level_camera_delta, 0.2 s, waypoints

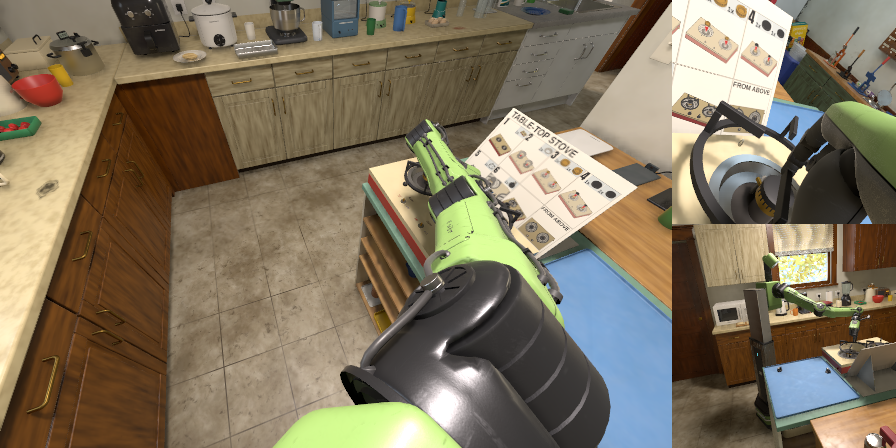R 363 562 572, 23 97 -10, 87 -25 -42, 34, tips 15 12 124, 15 79 126, 6 45 63, -11 43 56. Base. Head -45 50. Camera 1581, 0 77 64, 100 0 0

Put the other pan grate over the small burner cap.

R496518481495499494485t503526495i502475494m500500500r500500500 B500500500
